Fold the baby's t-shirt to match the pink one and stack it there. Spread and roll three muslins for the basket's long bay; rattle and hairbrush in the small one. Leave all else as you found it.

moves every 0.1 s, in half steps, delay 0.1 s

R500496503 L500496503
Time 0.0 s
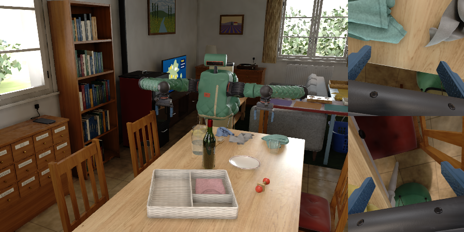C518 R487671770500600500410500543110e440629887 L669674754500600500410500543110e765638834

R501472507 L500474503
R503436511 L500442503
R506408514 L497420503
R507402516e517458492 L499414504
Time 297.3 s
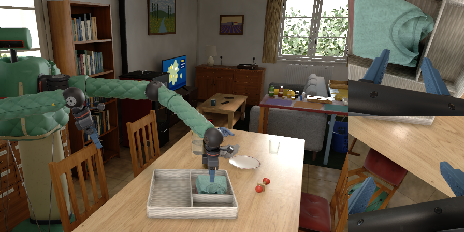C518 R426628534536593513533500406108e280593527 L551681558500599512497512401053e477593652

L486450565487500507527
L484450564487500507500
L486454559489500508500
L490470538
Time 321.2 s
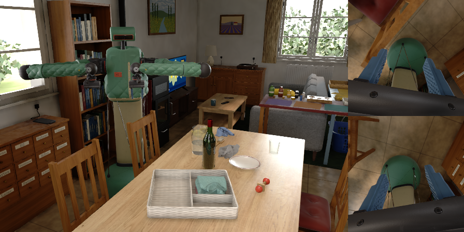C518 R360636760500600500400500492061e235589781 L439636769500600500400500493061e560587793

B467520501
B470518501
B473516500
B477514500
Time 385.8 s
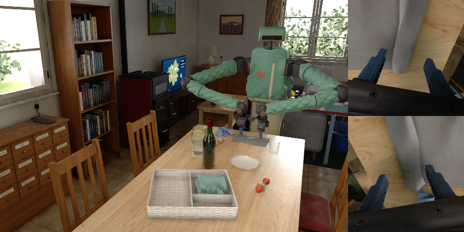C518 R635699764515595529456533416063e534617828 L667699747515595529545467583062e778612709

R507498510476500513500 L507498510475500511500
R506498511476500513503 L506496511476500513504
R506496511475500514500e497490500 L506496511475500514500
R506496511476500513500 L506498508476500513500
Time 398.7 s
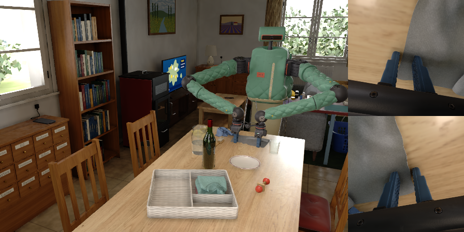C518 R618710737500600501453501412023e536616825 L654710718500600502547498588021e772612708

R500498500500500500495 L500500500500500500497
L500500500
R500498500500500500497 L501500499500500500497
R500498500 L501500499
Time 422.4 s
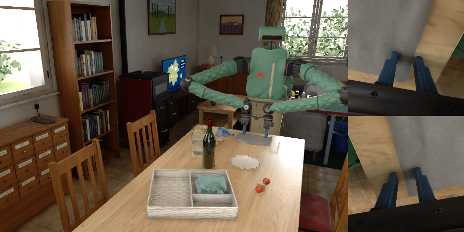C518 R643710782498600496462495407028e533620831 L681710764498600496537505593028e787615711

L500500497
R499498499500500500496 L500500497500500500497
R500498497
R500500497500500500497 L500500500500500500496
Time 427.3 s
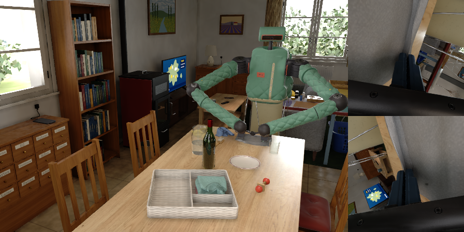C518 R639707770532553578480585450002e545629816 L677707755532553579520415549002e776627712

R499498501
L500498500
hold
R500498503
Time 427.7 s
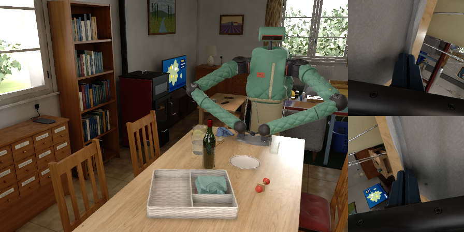C518 R638707770532553578480585450002e545629816 L677707754532553579520415549002e776627712

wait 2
R499486499 L499486499
R496476496 L499476496501500499500
R494482492504500499500 L497482492503500497500
R494498489508500497500 L496498487506500497500
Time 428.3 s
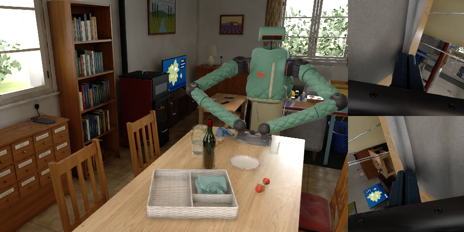C518 R638704769532553578480585451002e545628816 L676704753532553579520415549002e776626712

R493508484 L494508483
R492512483 L494512480
R493510484 L494510483e473504499
R494508486 L496508487
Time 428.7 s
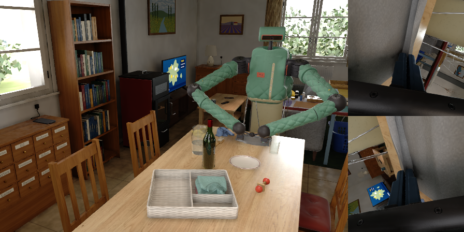C518 R636706766533550580481587454002e547630814 L675706750532550580519414547002e774627712

R496504493 L497504492
hold
hold
hold
hold
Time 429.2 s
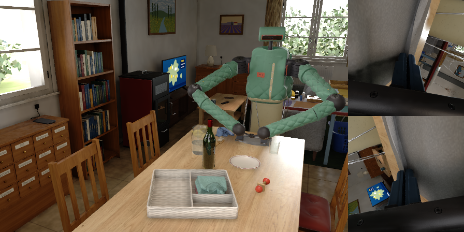C518 R635707764532550580481587454002e548630813 L674707748532550580519414547002e772627712

hold
R501498507 L503498508
R506498514e504502496 L506498514
R507498518e504502496 L508498517
R507496516500500500510e504502496 L508496517500500500506
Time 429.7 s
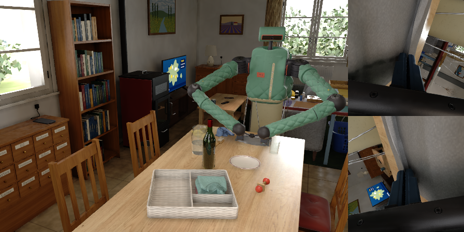C518 R636708765532550580481587454002e547630814 L675708749532550580519414547002e772627712

R503496511500500500507 L504494513
R501492507500500500512 L503492508500500500512
R503490506 L503490506
R501490504500500500512 L501494504500500500506
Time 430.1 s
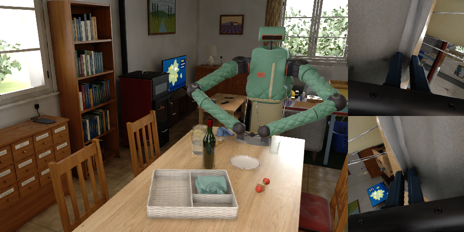C518 R637707767533550580481587454008e547629815 L676707751532550580519414547014e774627712

R499490499496500501500 L499490499496500501500
R496490493492500503503 L497490492492500503503
R497488492487500504500 L496488490487500504500
R499488493484500507503 L497488492484500507503
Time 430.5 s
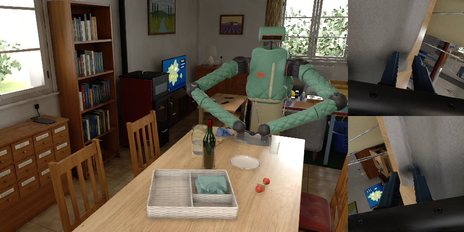C518 R636705766532554578480584450023e546628815 L675705750531554578520416550022e774626712

R497488494482500507500 L497488494483500508500
R497488494482500507500 L499488496482500507500
R499490501480500508500 L500490500479500507500
R500492506475500511500 L503492503476500510500e510476496
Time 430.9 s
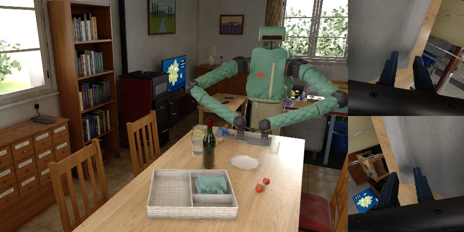C518 R636703765529565571476576440026e543624816 L675703749528565571524424560025e777622711

R500492508472500511500 L506492506472500511500e513472496
R500492506472500511503 L506490506472500511504e514476497
R501492507473500510500e489476508 L504492507473500510500e511480497
R500490506473500510504 L504492504473500510500e513482499
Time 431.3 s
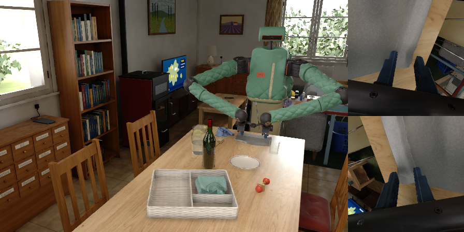C518 R636702766523578558471562428026e539619820 L676702749523578558529438572029e781615710

R500490506473500510500 L504490504472500511500e513478499
R499492507472500511500 L504492507473500513500e513478499
R500496511470500513500 L506496508472500511500e508486500
R501502513472500511500 L507500510472500511500e507492501
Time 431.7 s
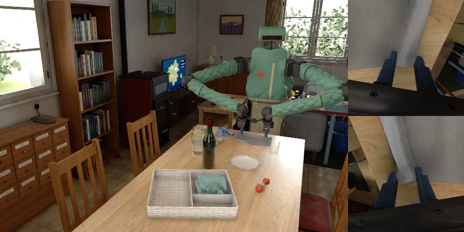C518 R635701767516591538466541415030e536613824 L676701750515591539534459584029e785609710

R503502511472500511500 L508502511470500513500e507490501
R503502511470500513500 L507502510470500513500
R503502514470500513500 L506502511469500511500
R503502514470500513500 L507502513469500511500
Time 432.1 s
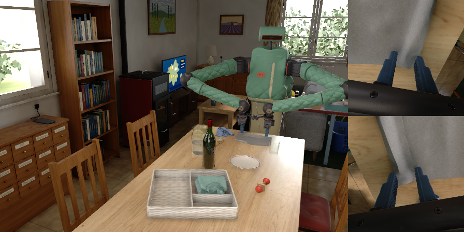C518 R636702769508598520463522409030e533610827 L678702752508598520537478590029e788606710

R503500511469500511500 L507502513470500513500
R503500511472500511500 L507500510472500511500
R501500510482500507500 L504498507483500506500
L501498504494500503500
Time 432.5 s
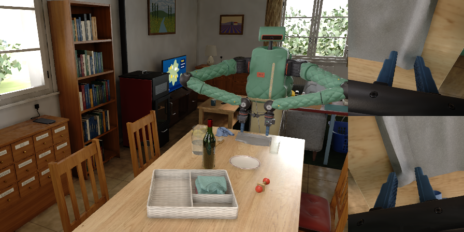C518 R636702772499600497463497407030e532611830 L679702754499600497537503593029e790607711

hold
hold
hold
hold
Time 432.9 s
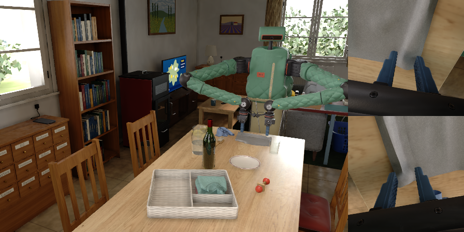C518 R636703772498600495463495407030e531611831 L679702754498600496537504593029e790607711

R503496503
L501496504
R501496501
hold
hold
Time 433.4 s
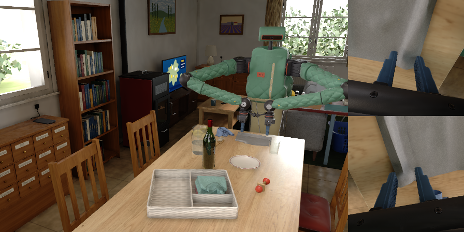C518 R637702772498600495463495407030e531611831 L679702755498600496537504593029e790607711

hold
R510514521500500500497 L510512524500500500497
R514528537 L518528544
R511532528 L514532534e490522501
R506528511 L504528513
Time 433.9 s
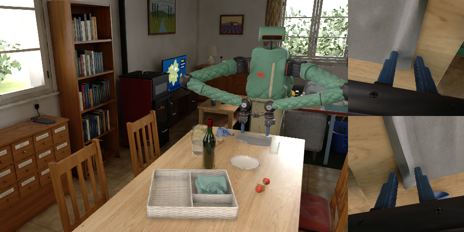C518 R638705775498600495463495407027e532614832 L681705759498600496537504593026e790610711

R503520503 L501522501
R500512503500500500496 L501514501500500500497
R500504500 L500502500
R499500499500500500496 L499500499500500500496
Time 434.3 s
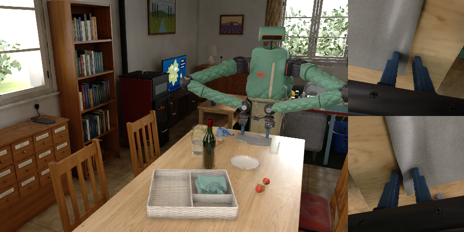C518 R639710777498600496463495407022e532617832 L682710760498600496537504593023e789612711

R500498497e503494492
R500498497500500500497 L499500499500500500496
R499498496 L499500496
R497498497500500500496 L499500496500502500496
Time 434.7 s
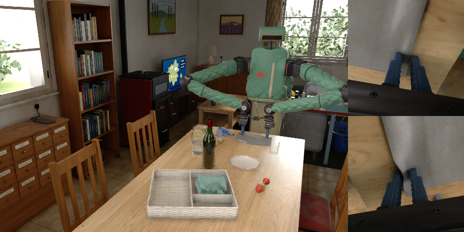C518 R638710776498600496463495407016e532616831 L681710760498600496537504593016e789612711

R499498499
R500498497500500500497 L499500499500500500496
R500498497 L500500497
R500498497500500500497 L499500496500500500497
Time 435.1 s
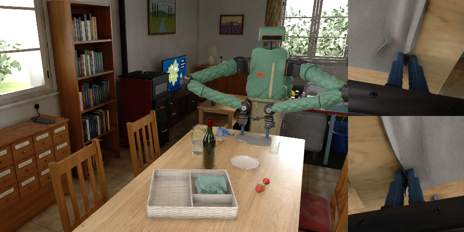C518 R638710775498600496463495407008e532616831 L681710759498600496538504592010e789612711

R499498499
R499498499 L497500497499500501495
R499498499 L499500496
R500498497
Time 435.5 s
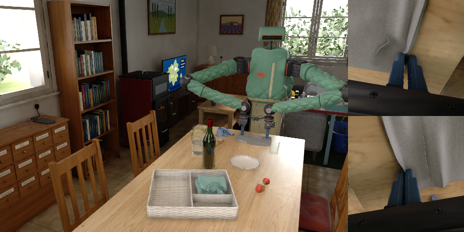C518 R638710774499600496463496407002e532616831 L681710758498600496538504592008e789612711

hold
L500500500
hold
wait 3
R500492500503500500500 L501494501503500497500
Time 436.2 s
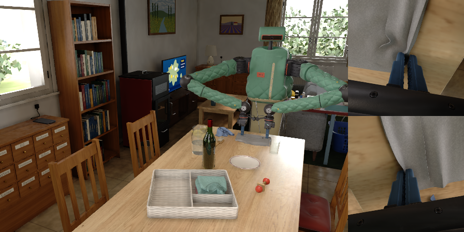C518 R637710774498600496463496407002e532616831 L680710758498600496538505592008e789612711

R500486500506500497500 L501488501506500497500
R499480499508500497500 L500482500510500496500
R500480500510500496500 L500480500510500496500
R500486500508500497500 L501486501506500497500
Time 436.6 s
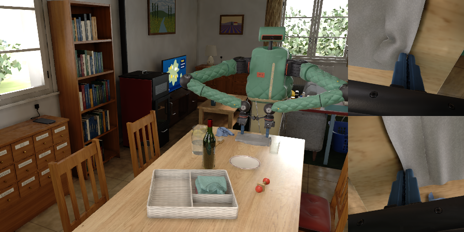C518 R637708773500600500463500407002e532614830 L680708757500600500538500592002e789610711

hold
hold
hold
R499490499506500497500 L499486496508500497500
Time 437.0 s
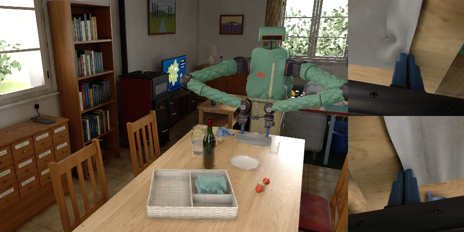C518 R637707773501600503463504407002e532613830 L680707757501600503538497592002e789609711

R499482496514500494500 L496476490516500493500
R496478493518500493500 L496472487518500493500
R496478493518500493500 L497474489518500493500
R496480490523500492500 L496478487521500490500
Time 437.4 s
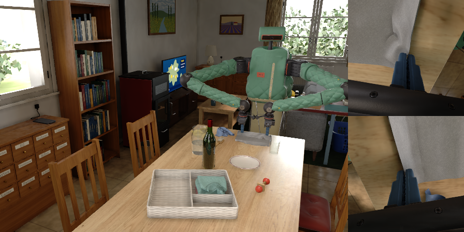C518 R636704772505599513463515408002e532612829 L680703755505599513538486592002e789607711

R494482486527500490500e511496477 L494480483527500487500e484494496
R494482486528500489500e513496476 L494482483530498487500
R494482486530500487500 L494482483530500487500
R493490484531500489500 L493488482530500487500
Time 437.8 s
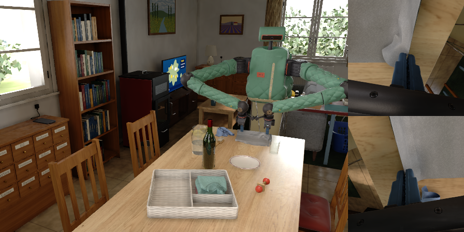C518 R635700769513594532465535413002e534610826 L678699751513594533535465587002e788605710

R492496480531500489500 L492494480531500489500
R493498479530500487500 L492498480531500489500
R492500480530500487500 L493498479530500487500
R490506482528500489500 L492504480528500489500
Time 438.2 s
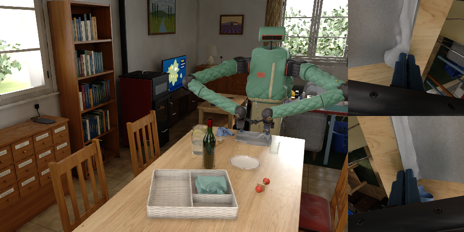C518 R633699764522582553469557424002e537613822 L676698747521582553531443576002e784609710

R493508482527500490500 L492510480525500489500e459530499
R493510482527500490500 L493512479525500489500e458532500
R493512482527500490500 L492514480525500489500e453536501
R490518479527500490500 L490522476527500490500e446542503
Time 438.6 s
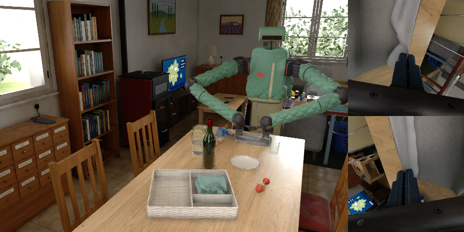C518 R632702760528567568475574438002e542619816 L674700742528567568525426563002e778615710

R490522476527500490500 L490528473527500490500
R492522480523500492500 L492528477521500490500
R493514484516500493500e534524469 L492520483516502493500
R496506493e523512477 L497508492
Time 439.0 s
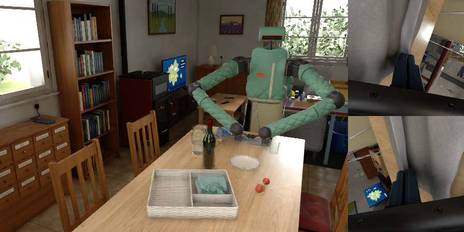C518 R629706755533552579480586452002e549626810 L672706736532552579520415548002e769623711

L500500500501500499500
hold
hold
hold
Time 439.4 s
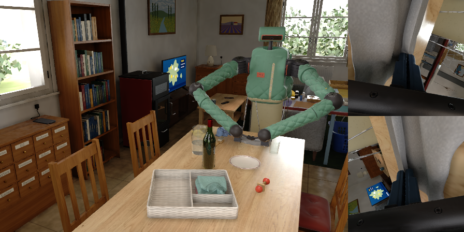C518 R629707754533550580481586453002e550627809 L672707736532550580519413546002e767625711

hold
hold
R499500501
hold
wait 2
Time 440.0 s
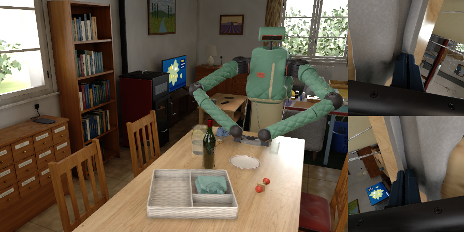C518 R629707754533550580481586453002e550627809 L672707736532550580519413546002e767625711

R503496508 L506498508
R506494514 L508496517
R506494517 L510496521
R507494516 L508496520
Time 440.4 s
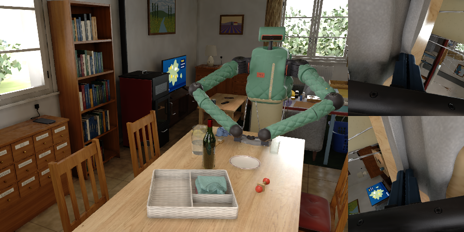C518 R630707755533550580481586453002e550627809 L672707737533550580519413546002e768625711

R508496517 L508496520
R507498516 L510498518
R506498514 L508500517
R507498516 L510500518e496506501
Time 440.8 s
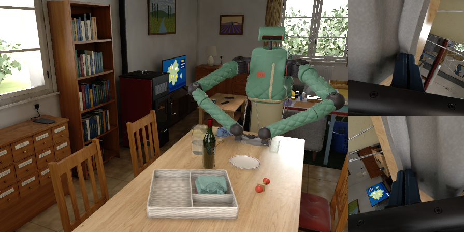C518 R631707759533550580481586453002e549627811 L674706741532550580519414547002e770625711

R506498517 L510502518e496504501
R504498516 L510502516e496506501
R503498508 L508502511e493508501
hold
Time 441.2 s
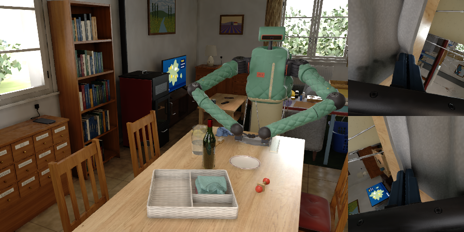C518 R632707762533550580481586453002e547627812 L675706744533550580519414547002e771625711

hold
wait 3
R503496503
hold
hold
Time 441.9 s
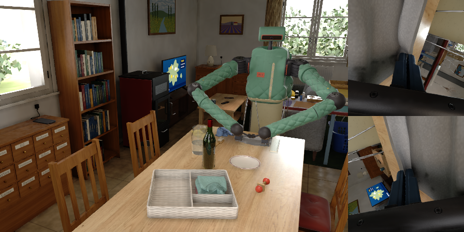C518 R632707762533550580481586453002e547627813 L675706744533550580519414547002e771625711

hold
R501496499 L503500500
R500494494 L503498497
R500492494 L501496496
R499492496 L501496496
